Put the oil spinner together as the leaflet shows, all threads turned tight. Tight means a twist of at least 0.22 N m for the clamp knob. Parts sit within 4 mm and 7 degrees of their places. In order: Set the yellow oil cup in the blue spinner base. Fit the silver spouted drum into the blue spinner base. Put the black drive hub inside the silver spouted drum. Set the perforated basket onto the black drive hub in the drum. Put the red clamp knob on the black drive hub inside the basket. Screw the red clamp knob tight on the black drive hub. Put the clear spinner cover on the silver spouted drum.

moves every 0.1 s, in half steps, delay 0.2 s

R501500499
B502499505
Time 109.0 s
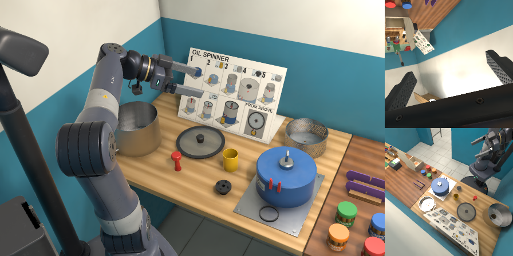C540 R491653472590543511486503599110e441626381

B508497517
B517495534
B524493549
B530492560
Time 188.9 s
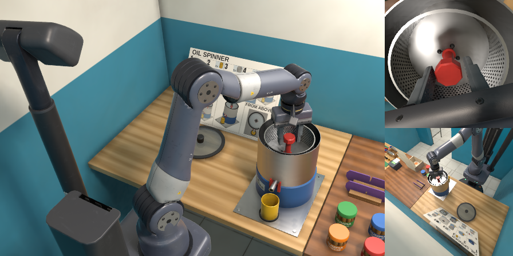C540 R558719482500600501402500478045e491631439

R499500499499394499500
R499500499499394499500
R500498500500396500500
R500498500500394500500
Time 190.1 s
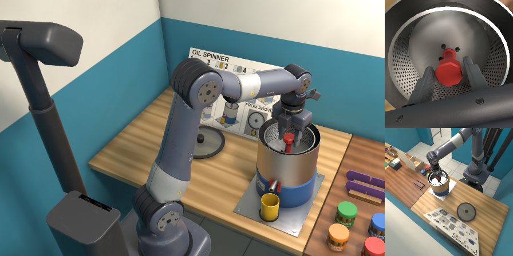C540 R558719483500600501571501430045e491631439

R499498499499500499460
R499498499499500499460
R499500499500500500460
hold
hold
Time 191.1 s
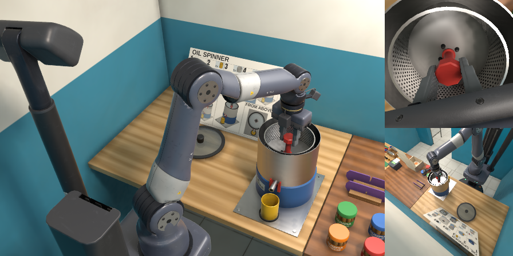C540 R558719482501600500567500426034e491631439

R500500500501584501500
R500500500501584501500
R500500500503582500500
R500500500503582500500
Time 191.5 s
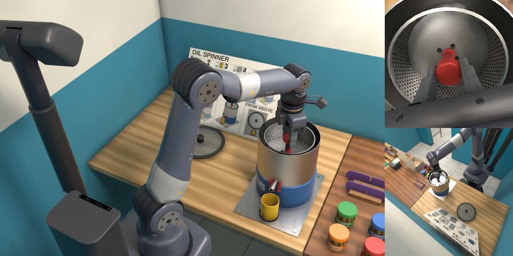C540 R558719482500600500515500401034e491631439

R500500500503584500500
R500500500503584500500
R500500500501584499500
R500500500501582499500
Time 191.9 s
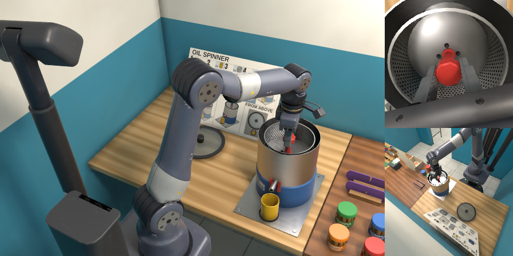C540 R558719482500600500454500411034e491631439

R500500500501576499500
R500500500501562499500
R500500500501546499500
R500500500501534499500
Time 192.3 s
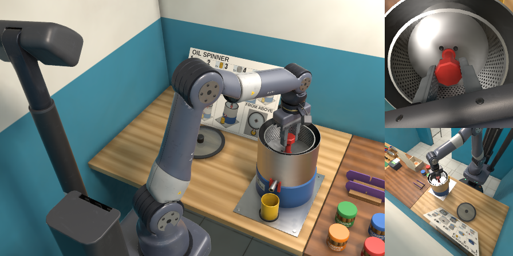C540 R558719482500600500412500452034e492632439

R500500500501524499500
R500500500501512499500
R500500500501506499500
hold
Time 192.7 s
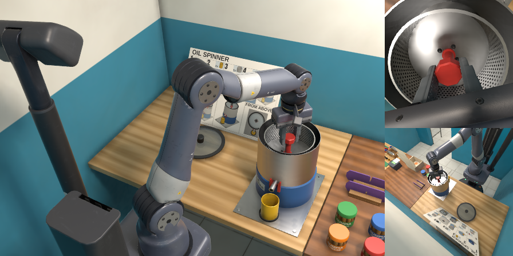C540 R558719482500600500403500477034e491631439

hold
R500500500501502499512
hold
hold
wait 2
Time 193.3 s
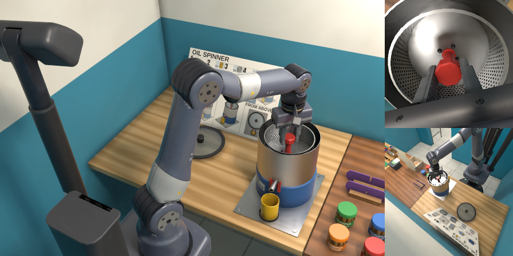C540 R558719482500600501402500478034e491631439

hold
hold
hold
hold
hold
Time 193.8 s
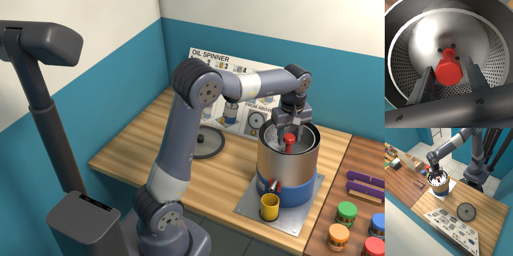C540 R558719483500600501402500479046e491631439

R499468499500500500504
R499434499
R493410501499496499500
R484404507497488500500
R472424517497478500500
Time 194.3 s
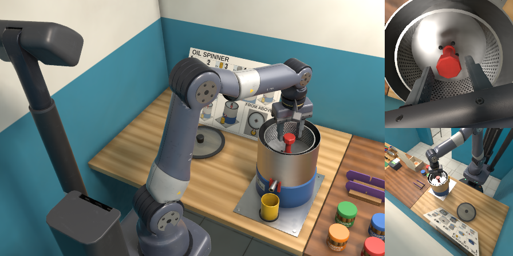C540 R558713483500600501402501479050e489630438

R465454524494470500500
R458478528493464499500
R458496528494462497500
R458508528496464499500
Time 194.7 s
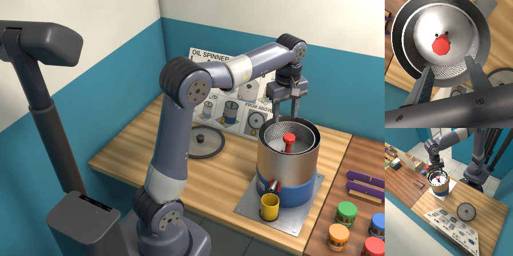C540 R554698485501600499405501468050e484629437

R459514530496464499500
R459518530497464497500
R460522528496464496500
R460524528496464496500
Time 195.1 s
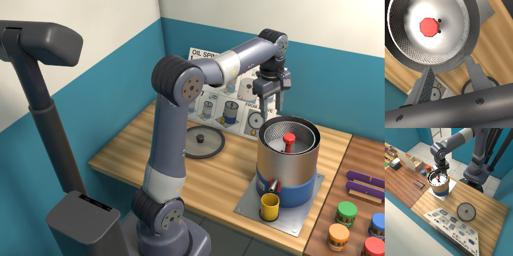C540 R544698492504600495420500440050e480628438

R459528530497464497500
R459530530497464497500
R459530530497464494500
R459532530497464494500
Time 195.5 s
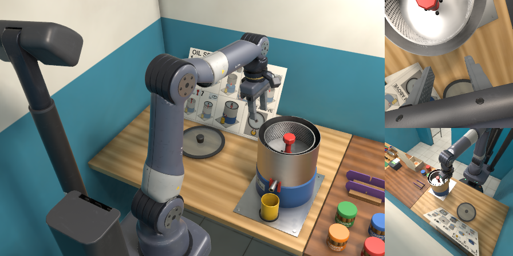C540 R536702498508599494436500423050e477627439

R459532530499464496500
R460532531499464496500
R459532532499464496500
R458534531499464496500
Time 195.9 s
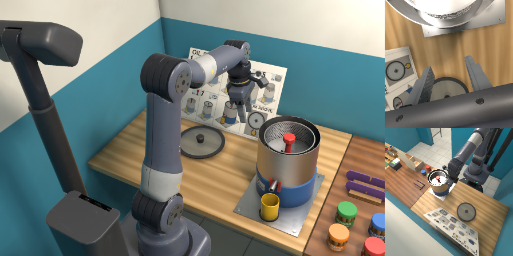C540 R526710506514599495462500407050e474627441

R459532530499464496500
R460532531500464494500
R460534531500464494500
R459534532501464496500
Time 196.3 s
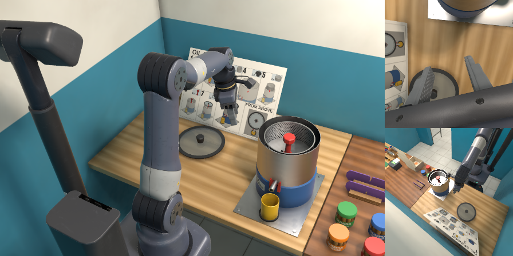C540 R517717513519598498489500401050e472627444

R460532531501464496500
R459532532501464496500
R459534532501464496500
R459534532503464494500
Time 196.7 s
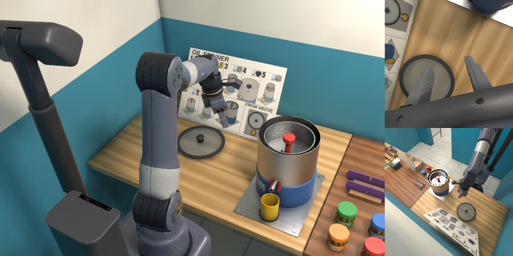C540 R508725520523597504516500401050e470628447

R459534532503464494500
R459534532501464496500
R459536532503464497500
R459538532504464496500
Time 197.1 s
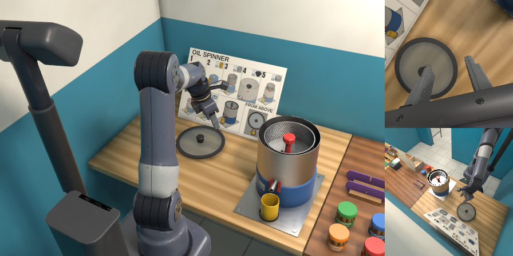C540 R499732527525596511542500409050e467630452

R460540534504464496500
R460540537504464496500
R462544535504466499500
R470542530504474499500
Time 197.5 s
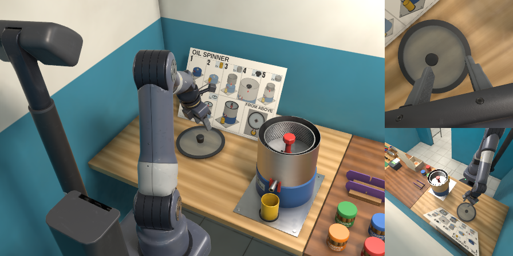C540 R490741535524595520565499424050e466632458

R482536521504482499500
R492522511501490499500
R499508501500496500500
R501498499
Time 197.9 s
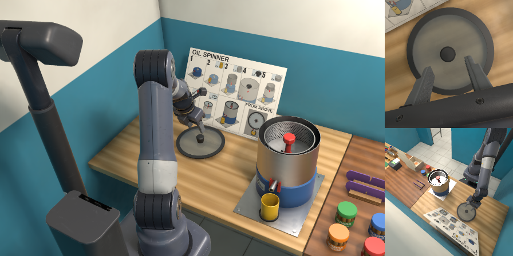C540 R483750542521594527579500438050e465636465

hold
hold
hold
R503498497
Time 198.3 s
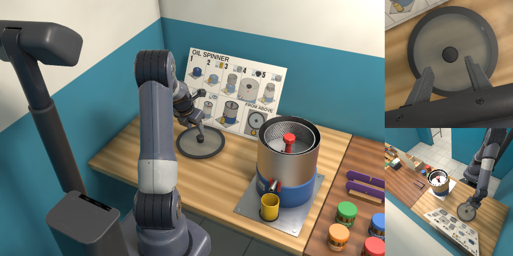C540 R483751542521594527580500440050e465636466

hold
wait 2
R506522503
R510544507
R514556511
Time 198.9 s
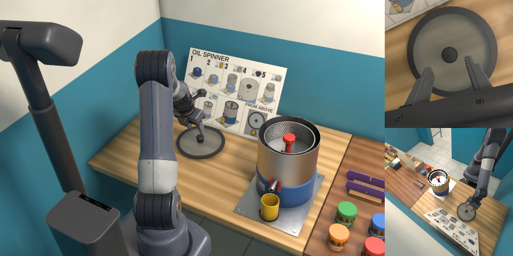C540 R483751542521594527580500440050e465636466

R513552513
R510546513
R508536508
R504520504
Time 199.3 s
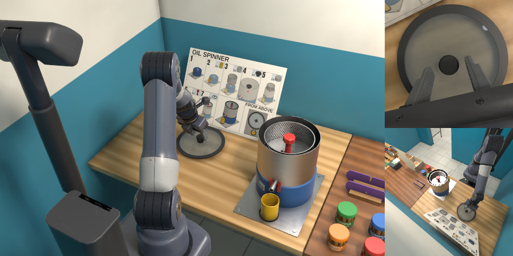C540 R486763545521594527580500440050e467642474

hold
hold
R501498499
R501500499500500500460
R501500499500500500460
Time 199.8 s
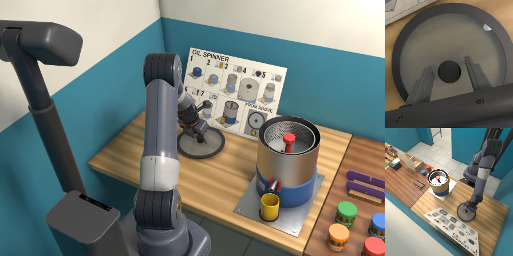C540 R487767546521594527580500440050e468645478

R500498497500500500460
R500498497501500501463
hold
hold
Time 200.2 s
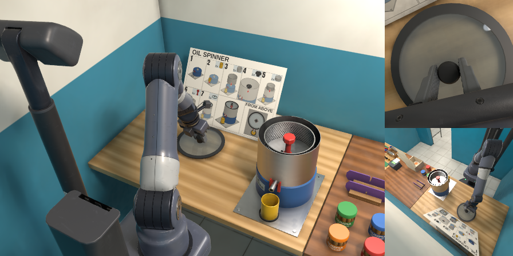C540 R487767546521594527580500440031e468645478

R501494499500500500500
R501466499
R501434499
R503408494
R506394492
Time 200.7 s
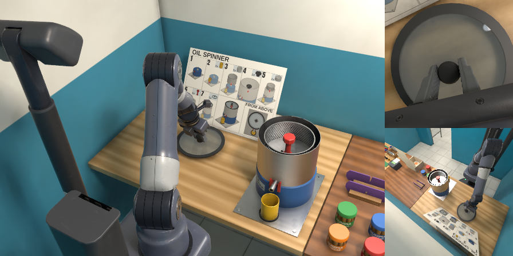C540 R487765546520594527580500440031e468644477

R511390489500502500500
R517392483
R525394477500504500500
R533398470
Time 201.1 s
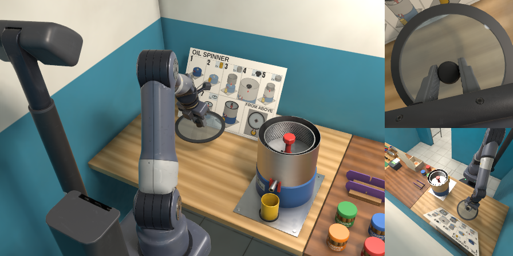C540 R488743545520594527580500440031e466635464

R542406463500504500500
R550412456500506500500
R557422449499506499500
R562430443499506499500
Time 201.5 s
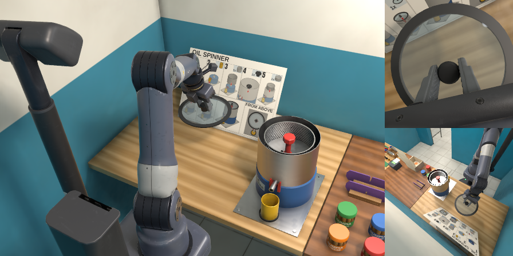C540 R495721539521594527578500438031e466629449

R569440439500508500500
R574448435500508500500
R576458432500508500500
R578466431500510500500
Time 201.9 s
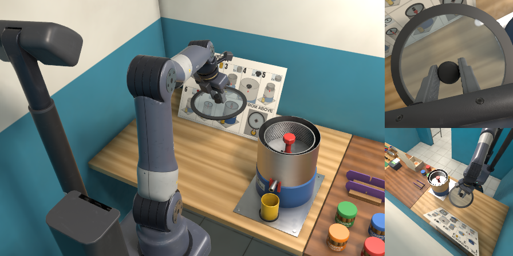C540 R508706527522594526575500434031e466625437

R581474428499510499500
R582476427499508499500
R582480427499508499500
R582484427500510500500
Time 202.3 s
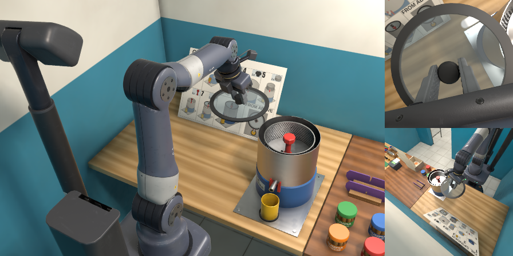C540 R525699513523594524571501429031e466624430

R581492428500510500500
R582498427499510499500
R579512429499508499500
R574526435500508500500
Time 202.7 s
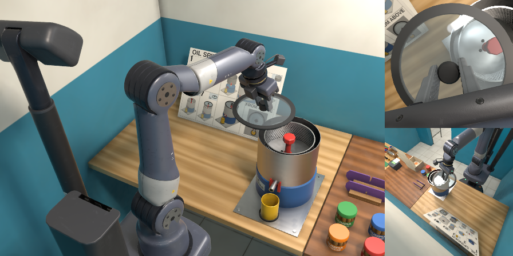C540 R543695497525594523566501425031e468624427

R551538455
R527542476
R510528490499502499500
R501510496
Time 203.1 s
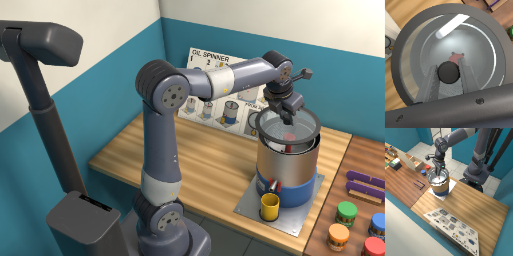C540 R558700484526594521562501422031e473625428

hold
hold
hold
hold
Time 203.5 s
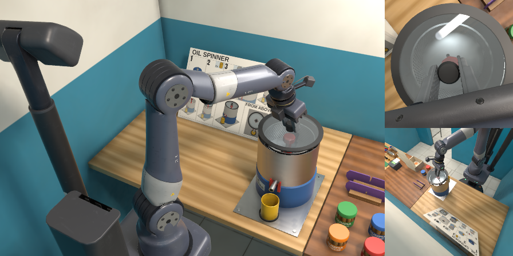C540 R559704483527594520561500421031e475625428

R499498501
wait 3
R499502499
R500506500
R501508501501498499500
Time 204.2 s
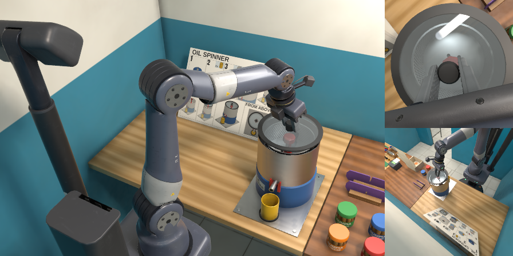C540 R559704483527594521561500421031e475625428

R501510501
R500510500
R499510499
R499510499
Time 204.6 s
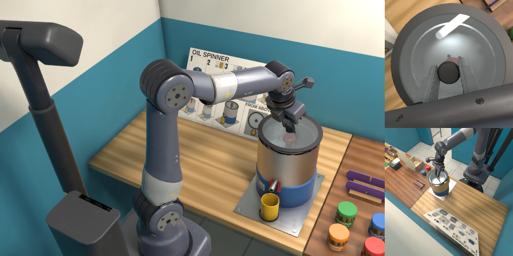C540 R559706483527594521562500422031e475625429

R500510497
R500510497
R500510500
R500510500
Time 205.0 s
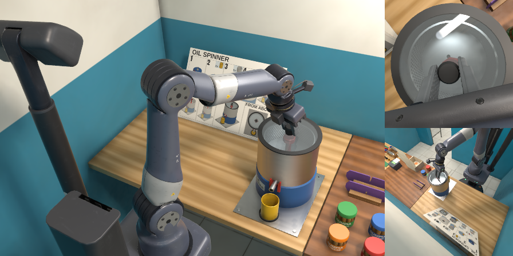C540 R559709483527594521562500422031e476625429

R500498500
hold
hold
hold
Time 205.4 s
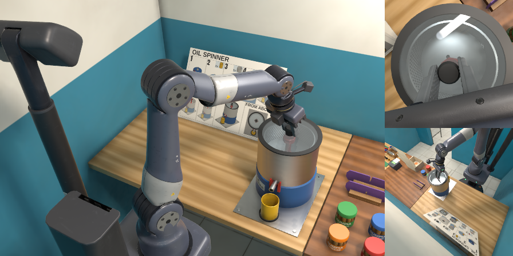C540 R559709483527594521562500422031e476625429

hold
R499500499500500500534
hold
hold
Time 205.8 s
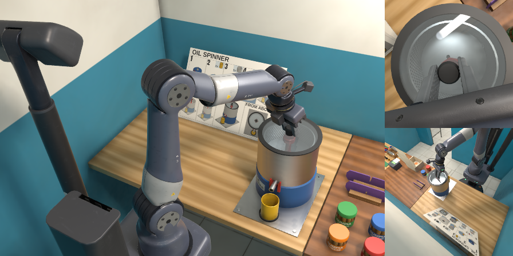C540 R559709483527594521562500422031e476625429

hold
hold
hold
R500492497
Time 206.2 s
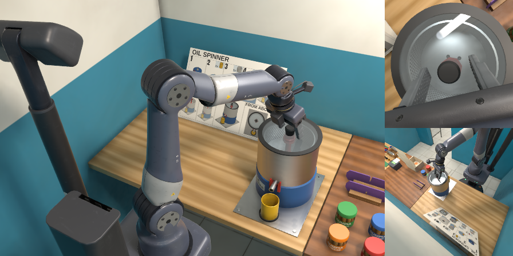C540 R559709483527594521562500422065e476625429

R493474493
R486452489
R482432484
R482422484
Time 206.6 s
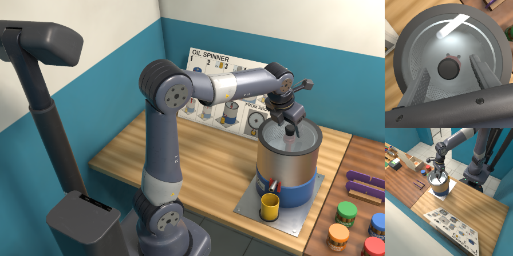C540 R558705482527594521562500422065e474625428

R483418486
R486426489
R489440492
R493460493
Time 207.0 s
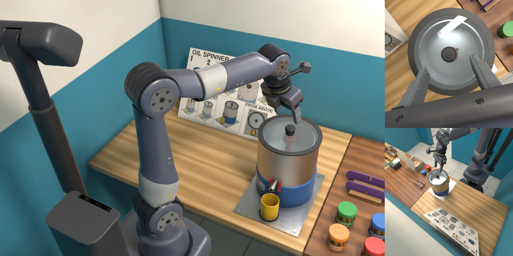C540 R554689479527594521562500422065e467624424

R496480496
hold
hold
hold
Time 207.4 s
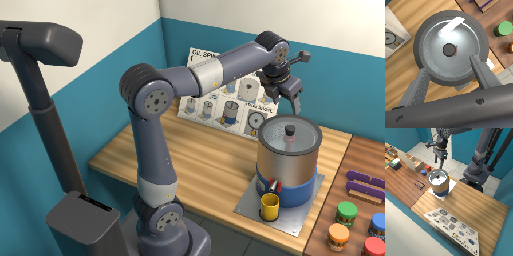C540 R553682478527594521562500422065e465623422

hold
hold
R501502499
hold
R500500500
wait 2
